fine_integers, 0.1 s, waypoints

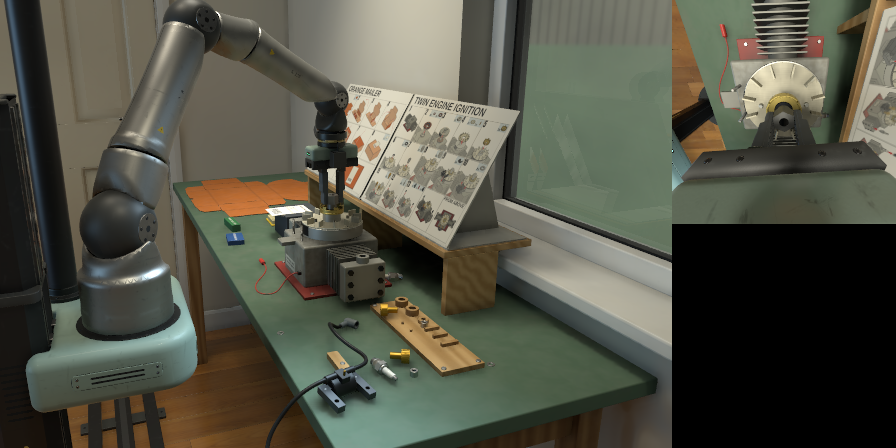R 505 291 191, 0 0 -100, 100 7 0, 26. Base. Camera 42 -991 539, 33 90 -29, 94 -35 0
50470,29097,19103,21353,23016,-7,2641,0,0,0

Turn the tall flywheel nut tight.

50539,29284,19103,29000,12021,-20,40,3,-9,0
